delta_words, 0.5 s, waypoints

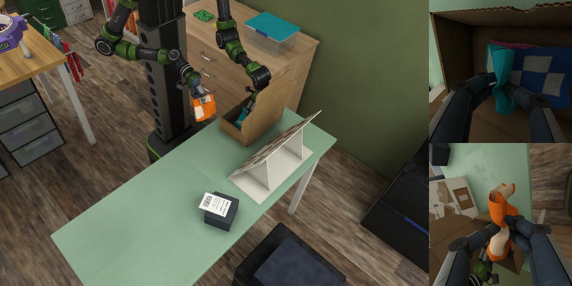R -35 1015 1110, 41 83 -39, -49 56 67, 0, tips 0 -8 143, 12 9 145, -12 7 145. L 215 1127 1133, -29 91 -30, 63 41 66, 0, tips 0 6 143, 12 -8 145, -12 -8 145. Base. Camera 1204, 2 77 64, 100 -2 0

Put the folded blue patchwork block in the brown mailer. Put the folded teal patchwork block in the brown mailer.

R right 0t500507497i500495498m500495498 L right 23 down 20 away 25 tipnear 1 tipleft 1t500499500i500501499m500501500 B500500500
